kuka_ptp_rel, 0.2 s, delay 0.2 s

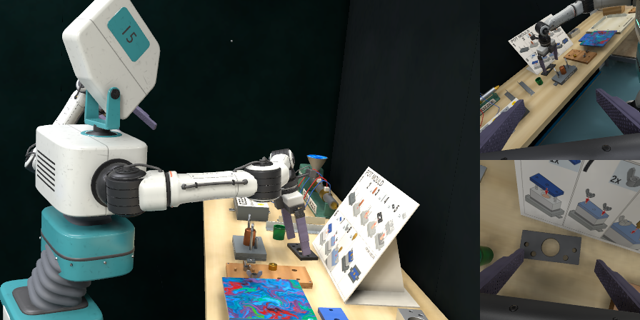R joints 95 20 -95 68 -100 83 69, 633 -143 942, 28 -10 -96, -33 -94 0, 128. L joints -4 68 62 112 -48 100 -40, 314 341 1199, 42 -77 -48, -91 -35 -22, 128. Torso joints 341. Base. Camera -412 -1364 1493, 54 82 -19, 84 -54 8

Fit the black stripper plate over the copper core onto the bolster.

R: PTP_REL {A1 -0.16, A2 -1.12, A3 0.05, A4 -2.00, A5 0.05, A6 -0.15, A7 -0.86}
L: PTP_REL {A1 -0.01, A2 -0.01, A3 -0.03, A4 -0.06, A5 -0.02, A6 0.02, A7 -0.06}
